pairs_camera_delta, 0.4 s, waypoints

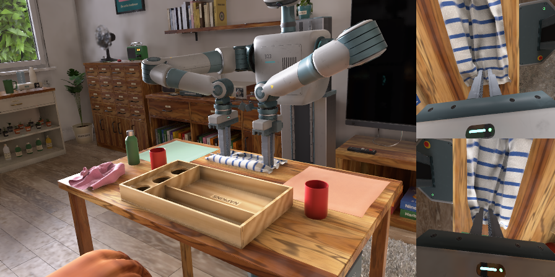R 68 61 1368, 6 96 28, -64 26 -72, 13. L 216 88 1245, 6 96 27, 64 -25 73, 14. Base. Camera 460, -6 -96 -28

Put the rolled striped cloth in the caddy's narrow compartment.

R: position x=+0 y=+1 z=+0 rotation rx=-0.1 ry=+0.0 rz=+0.0 grip=-6 | L: position x=+0 y=+2 z=+0 rotation rx=+0.0 ry=+0.0 rz=-0.1 grip=-6 | base forward=+0 left=+0 turn_left=+0.0
